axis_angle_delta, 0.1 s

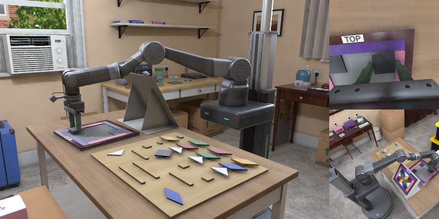R 767 -319 37, -1 0 -100, 8 -100 0, 53. Base. Camera 1174 888 428, -59 -77 -25, -80 60 0

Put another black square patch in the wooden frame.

position: 0.0 -0.2 -0.1; gripper: 5.0
base: 0.0 0.0 0.0
